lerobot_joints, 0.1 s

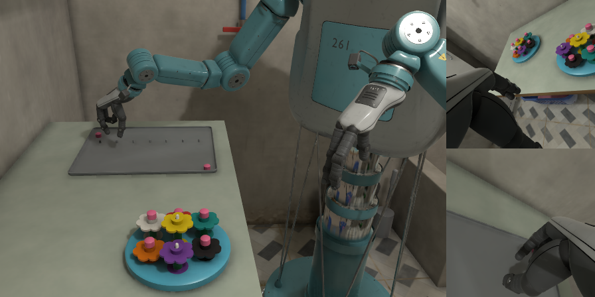R joints 12 29 12 93 -4 -86 58, 432 -538 849, 0 1 -100, 34 -94 -1, 15, tips 16 25 125, 15 68 125, 6 43 74. L joints 37 29 -47 139 17 -113 58, 388 132 990, 0 0 -100, -100 0 0, 96, tips 15 12 123, 21 -106 124, 4 -106 125. Torso joints 353. Base. Camera 931 357 1290, -65 -61 -44, -69 72 2
{"right_j1.pos": 12.0, "right_j2.pos": 28.8, "right_j3.pos": 11.8, "right_j4.pos": 93.5, "right_j5.pos": -4.0, "right_j6.pos": -86.0, "right_j7.pos": 57.8, "right_grip.pos": 16, "right_thumb_x.pos": 15.5, "right_thumb_y.pos": 25.2, "right_thumb_z.pos": 124.5, "right_index_x.pos": 15.3, "right_index_y.pos": 67.8, "right_index_z.pos": 125.2, "right_middle_x.pos": 6.4, "right_middle_y.pos": 43.4, "right_middle_z.pos": 74.0, "left_j1.pos": 37.4, "left_j2.pos": 29.3, "left_j3.pos": -46.7, "left_j4.pos": 139.0, "left_j5.pos": 17.2, "left_j6.pos": -112.7, "left_j7.pos": 58.4, "left_grip.pos": 100, "left_thumb_x.pos": 15.2, "left_thumb_y.pos": 12.0, "left_thumb_z.pos": 123.1, "left_index_x.pos": 21.2, "left_index_y.pos": -105.7, "left_index_z.pos": 124.2, "left_middle_x.pos": 4.1, "left_middle_y.pos": -106.2, "left_middle_z.pos": 125.3, "t1.pos": 352.7, "forward.pos": 0.0, "left.pos": 0.0, "turn_left.pos": 0.0}

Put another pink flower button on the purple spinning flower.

{"right_j1.pos": 15.8, "right_j2.pos": 29.4, "right_j3.pos": 13.8, "right_j4.pos": 85.4, "right_j5.pos": -7.3, "right_j6.pos": -85.9, "right_j7.pos": 62.0, "right_grip.pos": 16, "right_thumb_x.pos": 15.5, "right_thumb_y.pos": 25.3, "right_thumb_z.pos": 124.5, "right_index_x.pos": 15.2, "right_index_y.pos": 68.6, "right_index_z.pos": 126.0, "right_middle_x.pos": 6.1, "right_middle_y.pos": 44.1, "right_middle_z.pos": 74.5, "left_j1.pos": 37.4, "left_j2.pos": 29.3, "left_j3.pos": -46.7, "left_j4.pos": 139.0, "left_j5.pos": 17.2, "left_j6.pos": -112.7, "left_j7.pos": 58.4, "left_grip.pos": 100, "left_thumb_x.pos": 15.2, "left_thumb_y.pos": 12.0, "left_thumb_z.pos": 123.1, "left_index_x.pos": 21.2, "left_index_y.pos": -105.7, "left_index_z.pos": 124.2, "left_middle_x.pos": 4.1, "left_middle_y.pos": -106.2, "left_middle_z.pos": 125.3, "t1.pos": 352.7, "forward.pos": 0.0, "left.pos": -0.1, "turn_left.pos": 0.0}
